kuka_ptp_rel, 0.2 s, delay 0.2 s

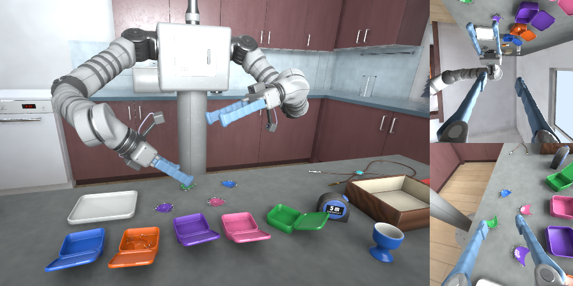R joints 55 38 -61 72 -98 96 -115, 546 -130 72, -23 71 -66, 95 32 1, 68. L joints 43 27 -39 96 110 -63 -36, 587 -35 240, 20 -93 -30, 97 16 17, 70. Camera 1125 -194 366, -91 26 -33, 26 96 3

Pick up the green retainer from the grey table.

R: PTP_REL {A1 1.82, A2 -1.87, A3 -3.31, A4 -1.31, A5 -0.76, A6 3.64, A7 -5.61}
